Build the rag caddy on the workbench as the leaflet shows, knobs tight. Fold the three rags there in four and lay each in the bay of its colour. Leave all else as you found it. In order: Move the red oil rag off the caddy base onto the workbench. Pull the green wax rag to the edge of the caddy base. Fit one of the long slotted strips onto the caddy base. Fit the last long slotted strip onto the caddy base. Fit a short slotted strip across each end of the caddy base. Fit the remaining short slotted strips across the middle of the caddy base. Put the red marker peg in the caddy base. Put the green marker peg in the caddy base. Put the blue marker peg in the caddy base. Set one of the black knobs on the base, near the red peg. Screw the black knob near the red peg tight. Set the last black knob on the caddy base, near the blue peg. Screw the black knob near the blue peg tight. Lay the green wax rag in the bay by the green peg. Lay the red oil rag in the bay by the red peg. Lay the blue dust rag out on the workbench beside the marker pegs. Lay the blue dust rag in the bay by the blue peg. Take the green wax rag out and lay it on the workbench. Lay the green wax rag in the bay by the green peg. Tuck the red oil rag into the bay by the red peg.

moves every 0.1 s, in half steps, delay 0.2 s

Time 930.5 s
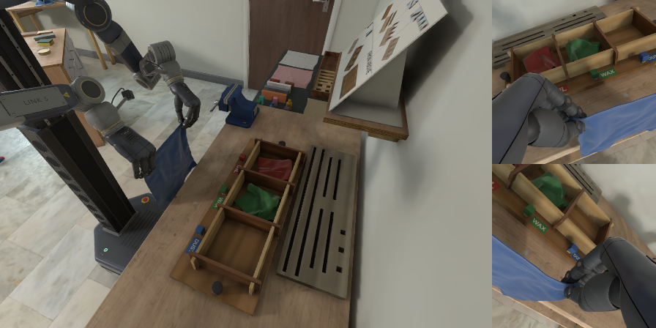C548 R431630364491599493594506466000t514543624i524550625m504550626r487547622l473549610e379554307 L449630414481591464406493534000t516456624i524448626m503452626r488453622l472451609e397626495

R521496492501500501500 L519496493
R521496492 L519498493
R519496493 L521496492
R519496493 L521496492
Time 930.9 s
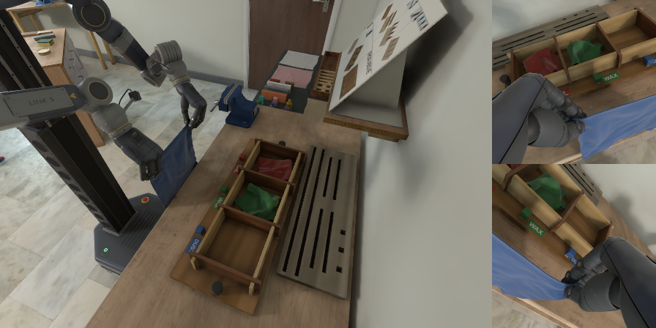C548 R436630361489599493594508466000t514543624i524550625m504550626r487547622l473549610e380554308 L454630412479591464406492534000t516456624i524448626m503452626r488453622l472451609e404624495

R521494492 L519496493500500500500
R521494492 L519494493
R519496493e507494507 L522494493
R519496493500500500500 L521496492
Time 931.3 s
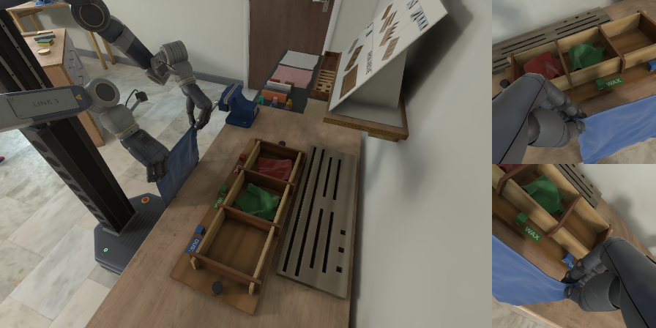C548 R441629360489599493594508466000t514543624i524550625m504550626r487547622l473549610e380554308 L459629410479591465406491534000t516456624i524448626m503452626r488453622l472451609e409621494

R521496492 L519496493
R521498492 L519498493
R519502493 L519500493
R519504493 L519504493
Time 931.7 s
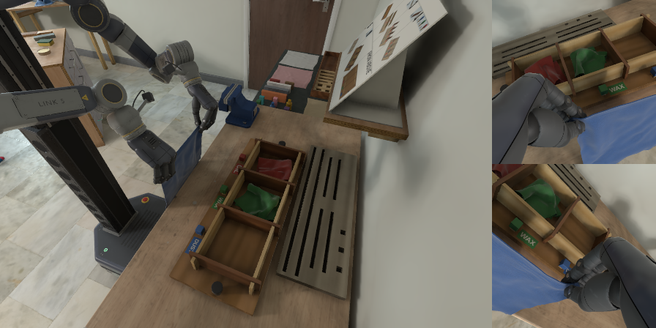C548 R446629358489599493594508466000t514543624i524550625m504550626r487547622l473549610e382553309 L464628409479591465406491534000t516456624i524448626m503452626r488453622l472451609e414619493

R519506493500500497500 L519508493500500497500e511492499
R517510493498500496500 L517510493498500496500e507494501
R515512495 L515512495
R517512493498500496500 L515512495498498496500
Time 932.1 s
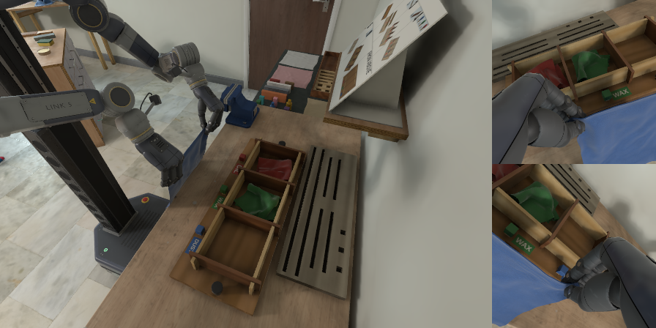C548 R451630356489599493594508466000t514543624i524550625m504550626r487547622l473549610e383555310 L469630407480591465406492534000t516456624i524448626m503452626r488453622l472451609e416617493

R517514493 L517514493
R514514494500500497500 L514514494498500496500
R514514494498500496500 L515514495
R514514496498500496500e510508506 L515514495498500496500
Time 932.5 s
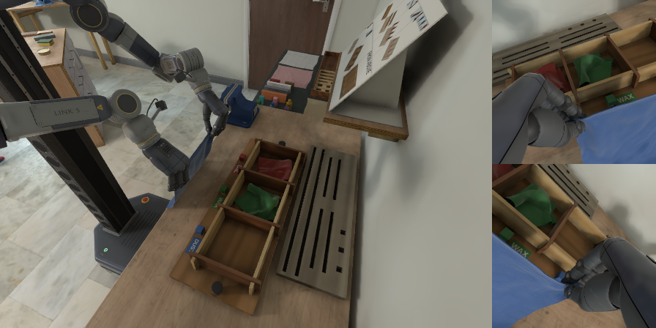C548 R455633355491599492594505466000t514543624i524550625m504550626r487547622l473549610e384558311 L473633405482591464406495534000t516456624i524448626m503452626r488453622l472451609e416618492

R514516496498500496500e510508506 L512514495498500496500
R512516495497500495500e509508505 L511518497498500496500
R510518495498500493500 L510518495498500493500
R510516495498500493500 L511516497498500493500
